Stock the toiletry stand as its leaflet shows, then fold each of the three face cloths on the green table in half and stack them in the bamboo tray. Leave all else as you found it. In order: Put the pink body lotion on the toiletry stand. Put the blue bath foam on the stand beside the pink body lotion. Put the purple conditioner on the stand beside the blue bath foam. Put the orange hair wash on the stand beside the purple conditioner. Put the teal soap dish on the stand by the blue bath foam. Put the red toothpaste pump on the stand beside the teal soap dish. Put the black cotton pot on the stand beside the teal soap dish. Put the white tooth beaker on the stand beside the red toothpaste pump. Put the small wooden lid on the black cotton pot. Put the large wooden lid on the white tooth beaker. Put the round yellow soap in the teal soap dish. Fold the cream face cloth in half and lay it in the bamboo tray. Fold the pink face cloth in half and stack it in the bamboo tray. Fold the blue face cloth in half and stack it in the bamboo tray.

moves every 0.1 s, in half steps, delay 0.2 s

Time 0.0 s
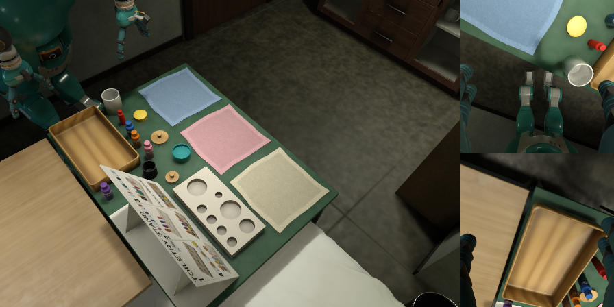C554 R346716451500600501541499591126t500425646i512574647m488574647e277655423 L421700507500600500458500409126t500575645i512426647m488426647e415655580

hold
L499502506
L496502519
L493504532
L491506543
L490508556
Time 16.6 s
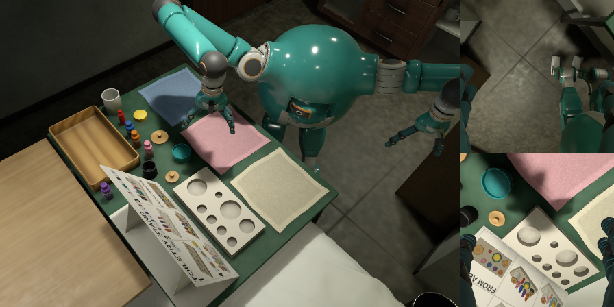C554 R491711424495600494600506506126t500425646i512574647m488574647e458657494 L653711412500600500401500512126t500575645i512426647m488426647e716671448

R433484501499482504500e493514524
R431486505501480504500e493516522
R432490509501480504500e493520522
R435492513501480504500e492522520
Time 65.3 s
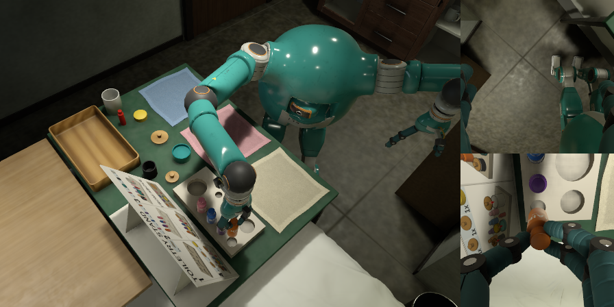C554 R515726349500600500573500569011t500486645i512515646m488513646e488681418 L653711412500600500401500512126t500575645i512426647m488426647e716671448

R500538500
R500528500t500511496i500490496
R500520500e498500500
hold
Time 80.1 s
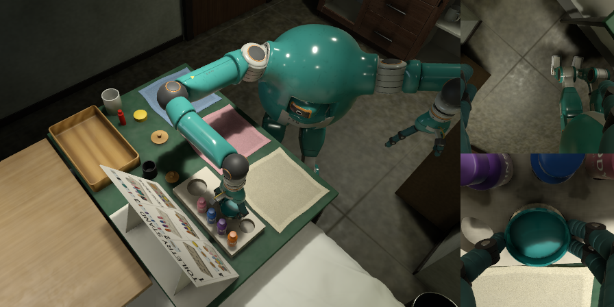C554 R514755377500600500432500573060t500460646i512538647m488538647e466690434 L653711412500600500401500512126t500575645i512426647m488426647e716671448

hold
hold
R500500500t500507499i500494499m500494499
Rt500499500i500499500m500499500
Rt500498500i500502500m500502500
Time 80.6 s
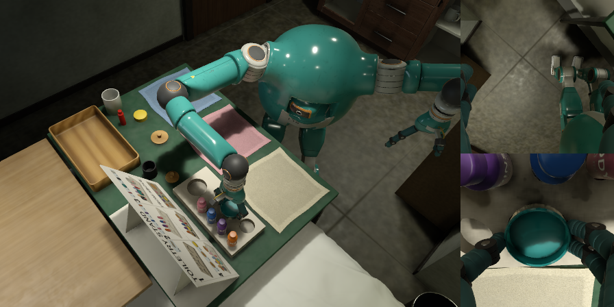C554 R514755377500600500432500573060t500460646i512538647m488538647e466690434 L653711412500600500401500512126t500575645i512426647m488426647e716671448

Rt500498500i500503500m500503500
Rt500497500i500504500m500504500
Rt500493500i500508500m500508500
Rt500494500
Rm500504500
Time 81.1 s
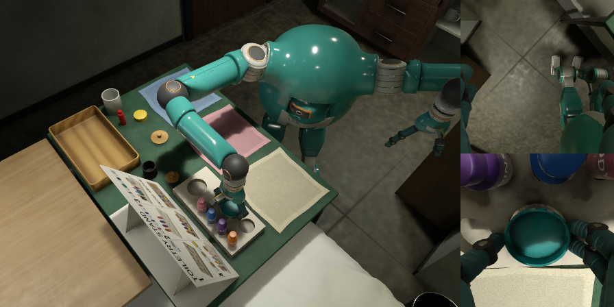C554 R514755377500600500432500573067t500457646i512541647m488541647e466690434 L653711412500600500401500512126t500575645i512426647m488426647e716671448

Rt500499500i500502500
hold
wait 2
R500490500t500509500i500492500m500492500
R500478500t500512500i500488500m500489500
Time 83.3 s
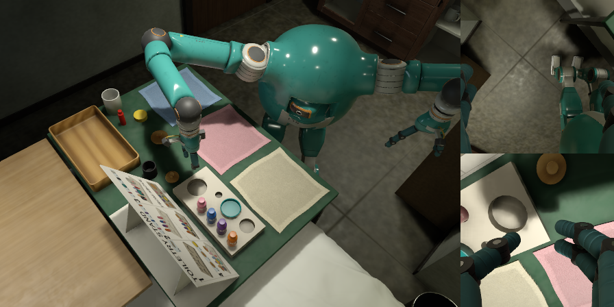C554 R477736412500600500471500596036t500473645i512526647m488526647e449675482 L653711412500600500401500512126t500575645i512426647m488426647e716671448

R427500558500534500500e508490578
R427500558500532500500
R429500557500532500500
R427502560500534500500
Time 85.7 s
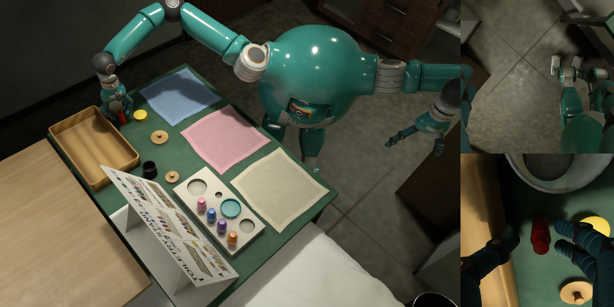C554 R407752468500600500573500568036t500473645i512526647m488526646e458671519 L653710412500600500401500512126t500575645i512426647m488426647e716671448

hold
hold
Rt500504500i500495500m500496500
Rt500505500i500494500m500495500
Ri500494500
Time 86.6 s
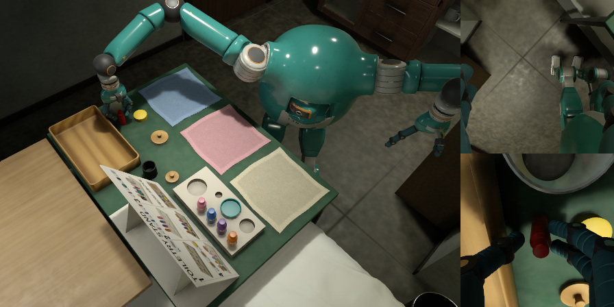C554 R408752468500600500573500569022t500480645i512518646m488519646e458671520 L653711412500600500401500512126t500575645i512426647m488426647e716671448

Rt500504500i500496500m500495500
Rt500505500i500498500
Rt500502499i500498499m500499499
Rt500507497i500494498m500496498
Rt500511495i500490496m500492497
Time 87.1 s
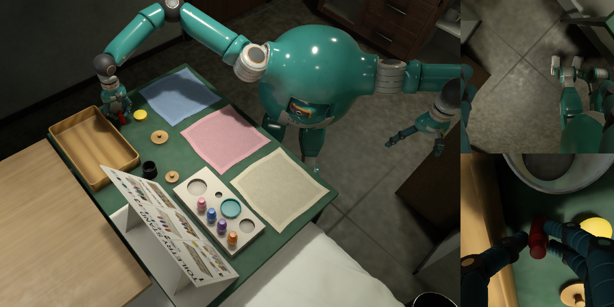C554 R408752468500600500573500569015t500483646i512515647m488516647e458671520 L653711412500600500401500512126t500575645i512426647m488426647e716671448

Rt500512495i500489496m500490497
Rt500512495
hold
hold
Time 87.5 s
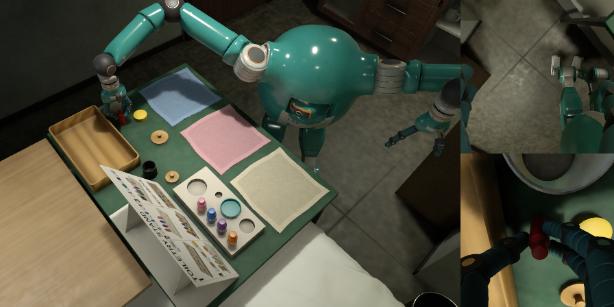C554 R408752468500600500573500569012t500485645i512513646m488515646e458671520 L653711412500600500401500512126t500575645i512426647m488426647e716671448

R500490500
R500478500
R500468500
R500460500
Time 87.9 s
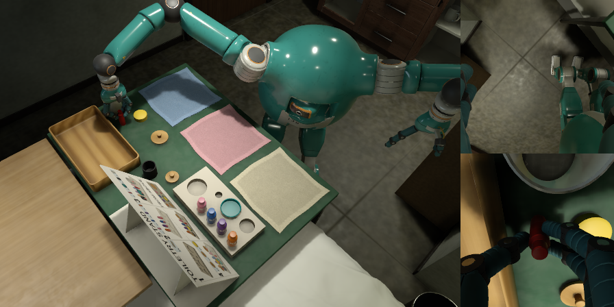C554 R407751468500600500573500569012t500485645i512513646m488515646e458671520 L653711412500600500401500512126t500575645i512426647m488426647e716671448

R500448500e504496507
R505442497e506496509
R524454480e505492505
R547470463e504490501
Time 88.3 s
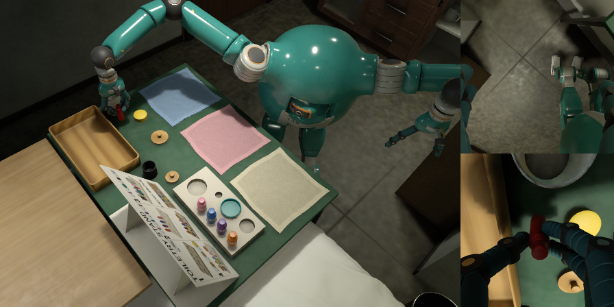C554 R408741468500600500573500569012t500485645i512513646m488515646e460670522 L653710412500600500401500512126t500575645i512426647m488426647e716671448

R562484449e502492498
R569496443e498496492
R572500438e495498487
R574500438e492498481
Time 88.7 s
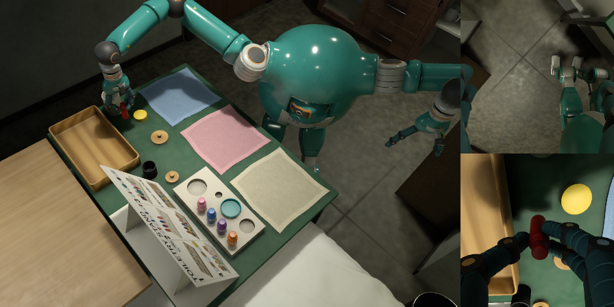C554 R418735460500600500573500569012t500485645i512513646m488515646e460668521 L653711412500600500401500512126t500575645i512426647m488426647e716671448

R574500438e488498476
R573500440e487500470
R573502440e484504467
R575500440e483506461
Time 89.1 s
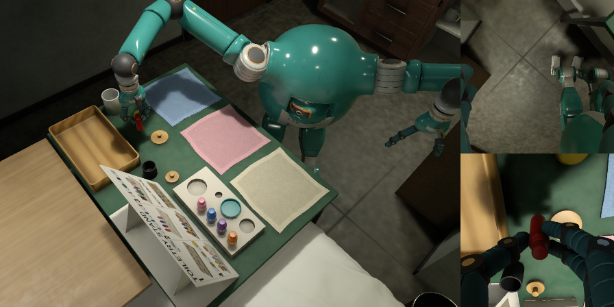C554 R434735446500600500573500568012t500485645i512513646m488515646e458668516 L653710412500600500401500512126t500575645i512426647m488426647e716671448

R574500438e482508455
R575500440
R574500438m500490496
R573500440
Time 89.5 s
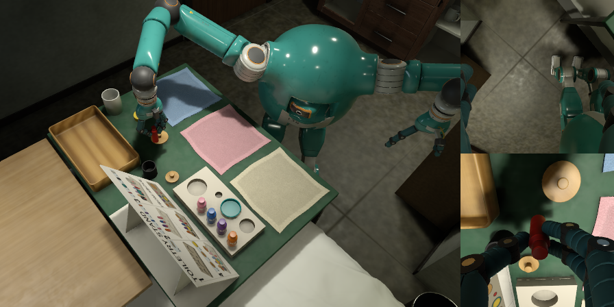C554 R450736434500600500573500569012t500485645i512513646m488515646e454669507 L653711412500600500401500512126t500575645i512426647m488426647e716671448

R573500440
R573500440
R574500438
R574500438
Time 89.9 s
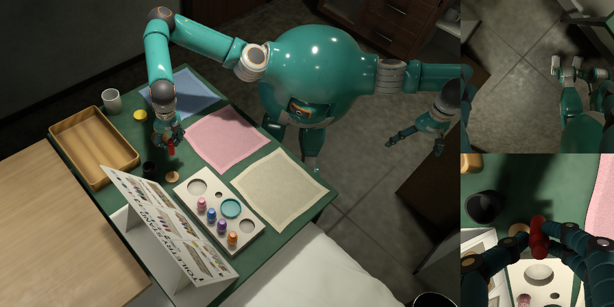C554 R466735421500600500573500568012t500485645i512513646m488515646e450672492 L653711412500600500401500512126t500575645i512426647m488426647e716671448

R573500440
R573500440
R573500440e512520409
R573500440
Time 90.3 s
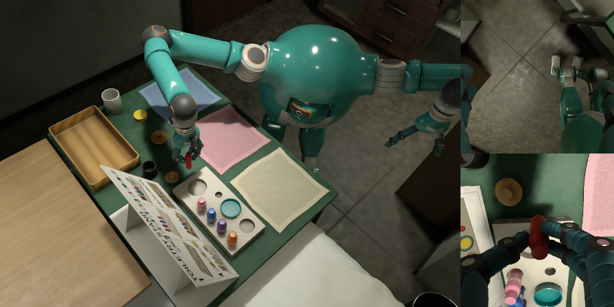C554 R481735408500600500573500569012t500485645i512513646m488515646e450678473 L653711412500600500401500512126t500575645i512426647m488426647e716671448

R568498446
R561502451
R550508458
R540518466
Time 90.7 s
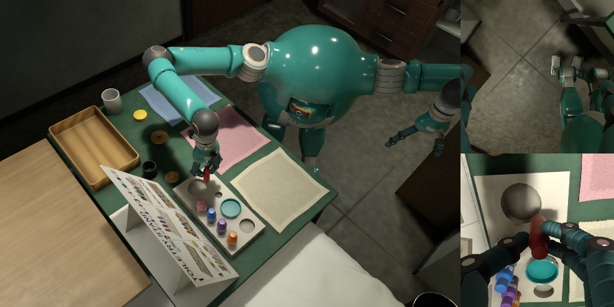C554 R496735396500600500573500569012t500485645i512513646m488515646e454682455 L653711412500600500401500512126t500575645i512426647m488426647e716671447

R522526481
R509532494
R502528500
R500518500
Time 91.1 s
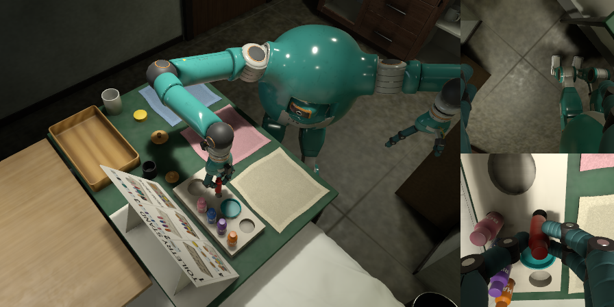C554 R503740390500600500573500569012t500485645i512513646m488515646e457685449 L653711412500600500401500512126t500575645i512426647m488426647e716671448

R500510500
hold
R500500500
hold
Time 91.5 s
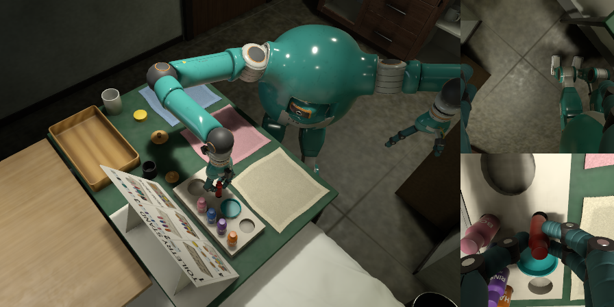C554 R504743390500600500573500569012t500485645i512513646m488515646e457686449 L653711412500600500401500512126t500575645i512426647m488426647e716671448

hold
R500502502
R500504502500500498500
R498504502
R498502502500500498500
R500504502
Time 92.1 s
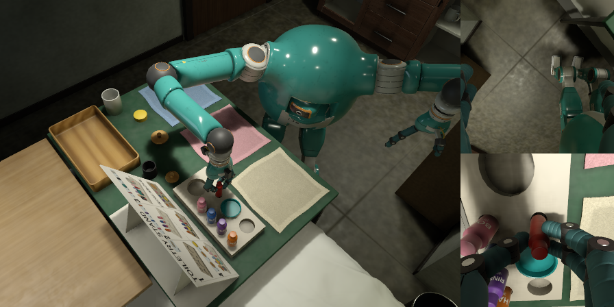C554 R503744390501600499573500569012t500485645i512513646m488515646e456686449 L653711412500600500401500512126t500575645i512426647m488426647e716671448

hold
R500506500
R500508500
R500508500
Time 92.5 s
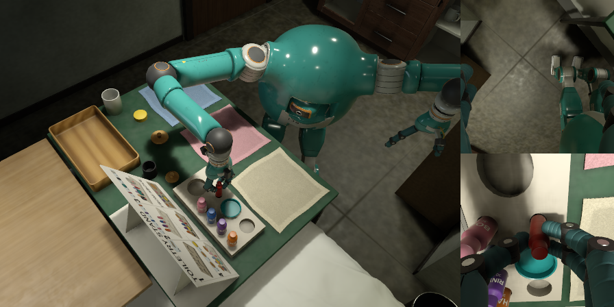C554 R503745390501600499573500569012t500485645i512513646m488515646e456686450 L653711412500600500401500512126t500575645i512426647m488426647e716671448

R500508500
R500508500
R500510500
R500510500
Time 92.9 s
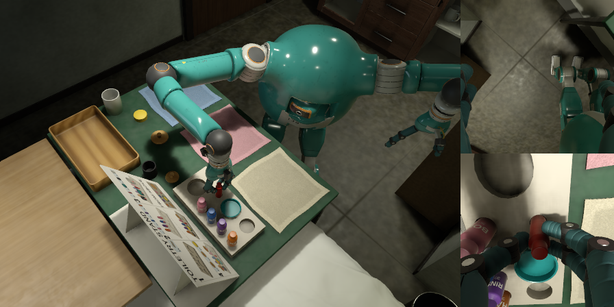C554 R504746390501600499573499569012t500485645i512513646m488515646e456686449 L653711412500600500401500512126t500575645i512426647m488426647e716671448

R500508500
R500508500
R500508500
R500508500
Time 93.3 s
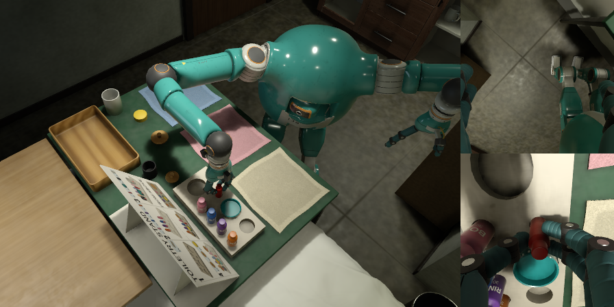C554 R504748390501600499573499569012t500485645i512513646m488515646e456687449 L653711412500600500401500512126t500575645i512426647m488426647e716671448

hold
R500502500
hold
hold
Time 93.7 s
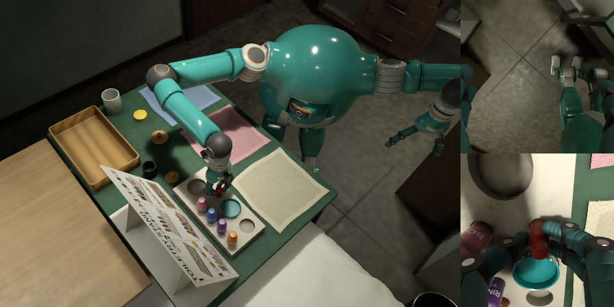C554 R504750390501600499573499569012t500485645i512513646m488515646e456688449 L653711412500600500401500512126t500575645i512426647m488426647e716671448

Rt500506498i500496499m500495498
Rt500501500i500499500m500499500
Rt500498500i500501500m500501500
Rt500497500i500503500m500503500
Rt500497500i500504500m500504500
Rt500492500i500510500m500508500
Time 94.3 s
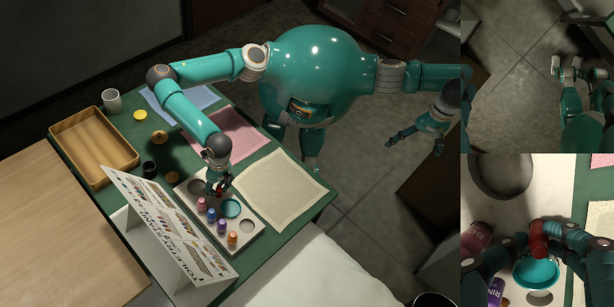C554 R504750390501600499573499569016t500482645i512514647m488517647e456688449 L653711412500600500401500512126t500575645i512426647m488426647e716671448

Ri500510500m500507500
Ri500507500
hold
hold
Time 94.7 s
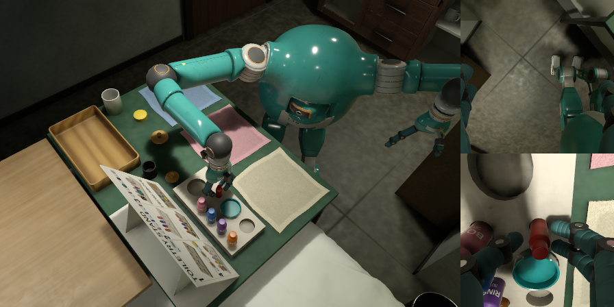C554 R504750390501600499573499569032t500475645i512524647m488524647e456688449 L653711412500600500401500512126t500575645i512426647m488426647e716671448

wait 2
R500490500t500491500i500508500m500508500
R500480500t500485500i500514500m500514500
R500468500t500487500m500513500
R500460500
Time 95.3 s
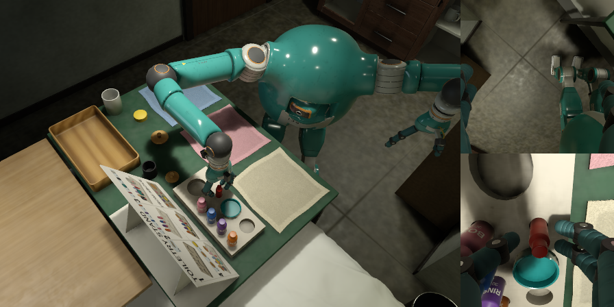C554 R504747390501600499573499569046t500467645i512531647m488531647e456687449 L653711412500600500401500512126t500575645i512426647m488426647e716671448

R493450504
R482450510
R462466523
R441486536
